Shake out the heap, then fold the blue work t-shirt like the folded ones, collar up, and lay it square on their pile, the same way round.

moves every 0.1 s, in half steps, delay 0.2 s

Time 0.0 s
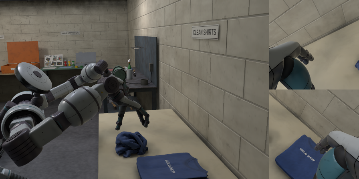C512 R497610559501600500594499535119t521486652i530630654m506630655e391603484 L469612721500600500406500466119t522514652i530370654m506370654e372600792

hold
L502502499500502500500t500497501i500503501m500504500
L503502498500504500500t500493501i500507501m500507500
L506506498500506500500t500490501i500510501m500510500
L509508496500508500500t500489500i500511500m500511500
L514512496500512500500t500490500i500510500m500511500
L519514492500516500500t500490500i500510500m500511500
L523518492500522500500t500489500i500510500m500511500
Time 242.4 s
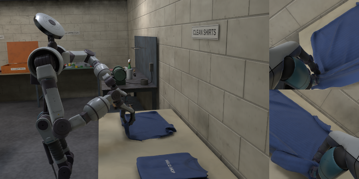C512 R488665719492600498597509523002t520547652i525569655m506568654e384645644 L471664841493600498403493478000t523449652i534432655m505437653e382551912

R554500505499504506500t505531487 L553500508497504507500e535488481
R548514507497504507500m501489495 L550512507497504507500e539494479
R548522507499504506500i493480490 L549522506499504506500e542500477
R545530506499504506500t504532487i491482492m501488495 L548530507500504507500
R542534506499504506500i493481491 L543534507500502507500
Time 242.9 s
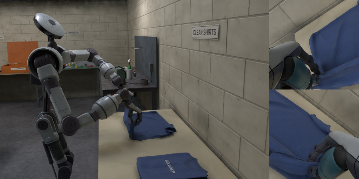C512 R501668721486599497597515519000t521548652i536565654m506567654e395644651 L484667843486599497403486481000t523449652i534432655m505437653e392549907

R537532504499504506500i498478490m500488494 L538534506499504506500
R528532503499506506500t508532486m500487494 L529534504498504504500
R521532503i502476490 L524532503499504503500
R518528502498504501500t506532485 L518528502499502503500
R514524500t505533485 L513526501
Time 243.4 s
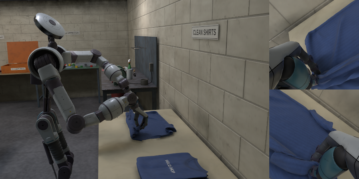C512 R510677722480598496597520515000t520548652i533566655m506566654e401643658 L493676845480598497403480485000t523449652i534432655m505437653e401552901

R510518501500502500500m501488494 L509520503500502500500e512506489
R506514501 L506514501500502500500
R504508502500502500500i495477489 L504510499500502500500
R502506499
hold
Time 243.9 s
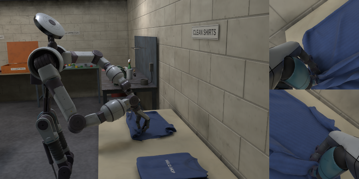C512 R512680723479598496597521513000t520548653i533565655m505566654e402644660 L495680845479598497403479486000t523449652i534432655m505437653e404554899

hold
R500500500
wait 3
L501502502
hold
hold
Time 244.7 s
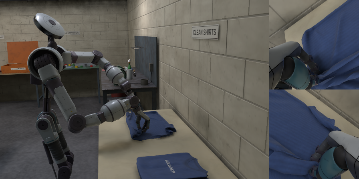C512 R512681723480598496597521513000t520548652i532566655m505566655e402644660 L495680845479598497403479486000t523449652i534432655m505437653e404554899

hold
R500502500502500499500 L493502497501500497500
R500504500502498496500 L486504497
R502504499 L481508496499500496500
R502502499502500496500i497477489 L483506497501500494500
Rt504523491i497486493m501495496 L489504498t501481492i495515493m501501498
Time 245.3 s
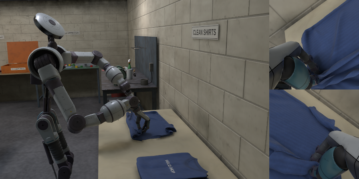C512 R512681723481598497597519514000t520548652i532566655m505566655e401644659 L493681844481598497403481486000t523449652i534432655m505437653e402556900

Rt503502498i498504499m501508499 Lt500502499i497499498m500489501
R500502500t503487501i500518501m501514500 Lt499517501i497487499m500481501
Rt503483501i500516500m500516500 Lt500520502i498485500m500482502
Rt502482501i500515499m500513500 Lt499520502i498485501m500487501
Rt500492500i500504499m500505500 Lt500508501i499494501m500496501
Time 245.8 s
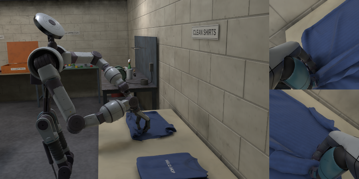C512 R512682722482598498597518514025t522536653i530582655m506581654e400644659 L491682844483598498402483486025t522464653i530419654m506418654e401556901

Rt500499500 L500500500t500501500
Ri500498500 Li500502500m500501500
hold
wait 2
R500494500499500498500t499496500i500504500m500504500 L500496500t500503500i500497500m500497500
R500488500499498498500t499492500i500508500m500508500 L500492500t500507500i500493500m500493500
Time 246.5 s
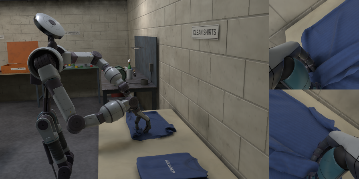C512 R512681723482598498597518514031t522532653i529584654m506584654e400644659 L491682844483598498402483486031t522467653i530417655m506416655e401556901

R502476499501498497500t500489500i500511500m500511500 L500482500499500498500t500510500i500490500m500490500
R503466501501498497500t500489500i500511500m500511500 L500474500501500497500t500511500i500489500m500489500
R504454502499496496500 L501464502501500497500t500509500i500491500m500491500e491478508
R507446503501496494500 L502458499501500497500m500495500e491474508
R510440501500496493500 L506452501501500494500e488474511
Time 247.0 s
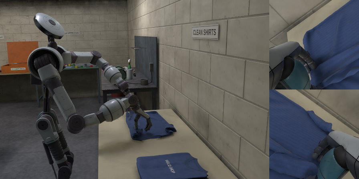C512 R513673723486599497598515516058t521519653i530597654m506598654e401643658 L492676844485599498402485486057t521480653i530403655m506403655e399554902

R514438500500494493500 L510448501501500494500
R517446501502488492500 L511450502501500494500
R522458500504482492500 L513456501500502493500
R526466499504476492500 L514466500500502493500
R532464501506474491500 L520468501502500492500
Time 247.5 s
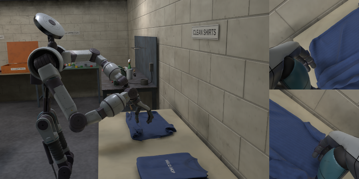C512 R517661723492600498597508524060t521518653i530598654m506598654e405640655 L494665844490599499401490486060t521482653i530402655m506402655e396549905

R536466500507474493500 L526470499502498492500
R541470497507476493500 L529472497502500492500e507490496
R547472498506476491500 L537474497501500490500e512490492
R551476497506476491500 L543474496501500490500
R555478497506474491500 L545478496502500492500
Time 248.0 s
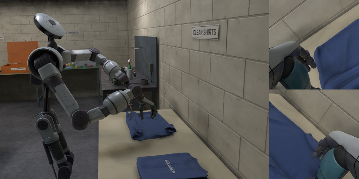C512 R526653723499600501589500545060t521518653i530598654m506598654e412634653 L501657844497600500401497486060t521482653i530402655m506402655e397547904

R560478496506474491500 L552478494502500492500
R564480496506474491500 L556480494501500490500
R569484495506476491500 L560482493501500490500e529500478
R574486496506476491500 L565486493502500489500e534500475
R577486497506476491500 L567486492502500489500
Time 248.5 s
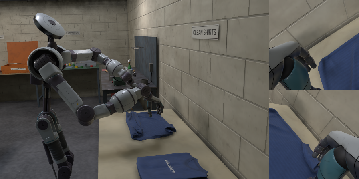C512 R542648722505600506576492564060t521518653i530598654m506598654e422626655 L515652843505600500401505486060t521482653i530402655m506402655e402547900

R572492496506478491500 L562492492502500492500
R563494494506482494500 L556494494500500493500
R551496497504486495500 L549494494500500493500
R542496498503488493500 L537498497501500494500
R528500498501492494500 L525500498e514502486
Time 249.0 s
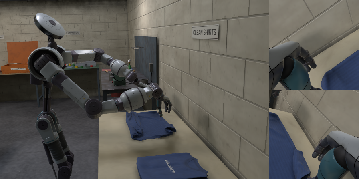C512 R559645722509599512563485576060t521518653i530598654m506598654e434617662 L530649841511599501402511486060t521482653i530402655m506402655e410548894

R518500498501496497500 L515500497501500497500e509498492
R509498499 L508498497
hold
hold
hold
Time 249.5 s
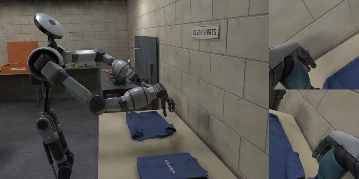C512 R564645722510599513559483579060t521518653i530598654m506598654e438614665 L534650841513599502402513487060t521482653i530402655m506402655e413549892

hold
hold
R499502498
hold
hold
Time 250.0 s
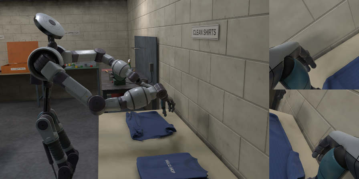C512 R564645721511599513559483579060t521518653i530598654m506598654e438614665 L534649841513599502402513487060t521482653i530402655m506402655e413549892

hold
B501500500
B510500500
B523500500
L506504501500500500500 B534500500
B533500500
B520500500
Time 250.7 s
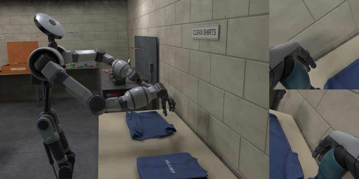C512 R568644722512598513559482579060t521518653i530598654m506598654e445614666 L538648841514599502402514486060t521482653i530402655m506402655e420549893

R500498500500498500500
hold
hold
hold
hold
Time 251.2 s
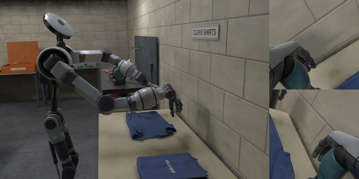C512 R576644723511598513559483579060t521518653i530598654m506598654e450614667 L547648843514599502402514487060t521482653i530402655m506402655e425548894

hold
hold
R494490499 L496490501
hold
hold
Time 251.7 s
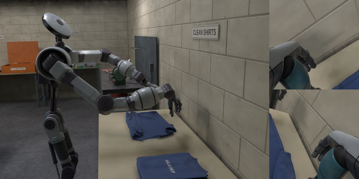C512 R577645723511599513559483579060t521518653i530598654m506598654e450614667 L547649843513599502402514487060t521482653i530402655m506402655e425549894

R503506505498498501500t500502500 L506508501t500497500i500503500m500503500
R505510511498496501500t500505500i500498500m500499500 L508512502499500503500t500494500m500502500
R504516521496492501500t500501500i500499500 L508518504501500504500t500498500i500501500
R499522527493488500500t500503500i500498500 L506526506499500506500i500501500m500501500
R498530537490484499500t500499500m500499500 L507536507498500508500t500501500
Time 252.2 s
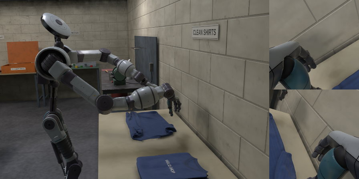C512 R576647724510599513557484580057t521521653i530597654m506598654e451614668 L547651843512599502402513486054t522478653i530404655m506404655e426549893

R499540542487480499500t500499500 L508544509498500508500
R501550540488478501500 L513548508499500510500e524512474
R501552538488480501500 L511552509499500510500e524514474
R501552531487480502500 L511548505498500508500e523514473
R499552527486480500500 L505548504498498508500
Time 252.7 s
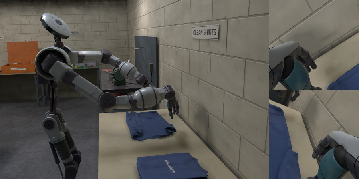C512 R576656733509599505544492590056t521520653i530596654m506597654e456611678 L549661845505600501401505486054t521479653i530405655m506405655e431553887

R500552522490484499500 L506546501499500506500
R499558520493488500500 L504550502501500504500
R500564514 L501554502501500504500
R503558515497496499500 L504548499
R503556508497498499500 L504542502499500503500e512522482
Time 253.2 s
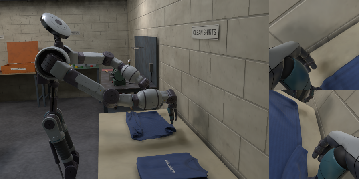C512 R576671739508600497531500595056t521520653i530596654m506597654e459608688 L550674846498600500401498486054t521479653i530405655m506405655e435559881

R499550506 L501536502e511518483
R499536503 L500524500
R501518502 L500514500
L500506500
R499506498498500501500
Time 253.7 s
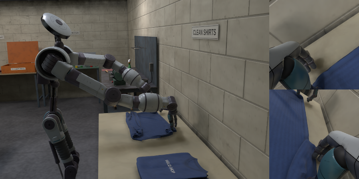C512 R576682741508600496530501596056t521520653i530596654m506597654e461606694 L551682846497600499401497486054t521479653i530405655m506405655e437564878

hold
R500500500
hold
hold
hold
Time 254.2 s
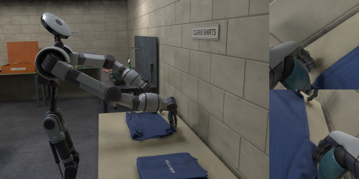C512 R576683741508600495529502596056t521520653i530596654m506597654e461606695 L551683846497600499401497486054t521479653i530405655m506405655e437564878

hold
Rt501499500
R500502500 L500502500
R502506499 L500506500
L500508500
R500506500 L500510500
R500506500 L500508500
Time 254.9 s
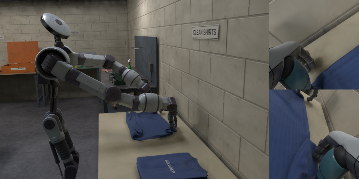C512 R576683741508600495529502596057t522520653i530596654m506597654e461605696 L550684846497600499401497486054t521479653i530405655m506405655e437565878

L502506499
Rt500500501i501501501 L502504499
R499504498 L502504499
L500504500
L500506500
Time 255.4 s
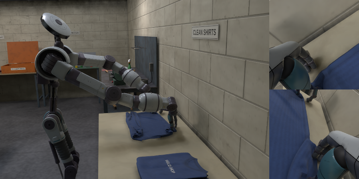C512 R576683741508600495530502596057t522520654i530596655m506597654e461605696 L550685846497600499401497486054t521479653i530405655m506405655e437566877

hold
R500504500t499499500 L501504502
hold
Rt500499499
Ri499500499 Lt500501500
hold
